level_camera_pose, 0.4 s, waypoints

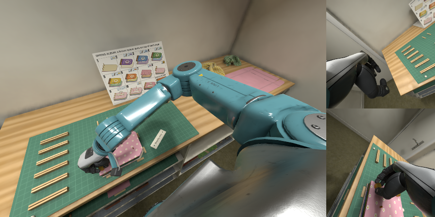R -229 463 133, 1 100 0, -99 1 -15, 9, tips 11 35 123, 24 57 125, 5 61 126. L -504 164 -102, 0 100 0, 60 0 -80, 13, tips 17 -27 107, 17 -67 108, 6 -44 74. Base. Head -37 47. Camera 519, 0 73 68, 100 0 0
R443616283501600500401501485009t500500500i500500500m500500500 L374541224500600500560500420013t500500500i500500500m500500500 B500500500 E500500

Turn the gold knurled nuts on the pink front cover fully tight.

R443616284500600500401500516000t512520493i498491497m500487495 L374541225500600500560500420013i501500500
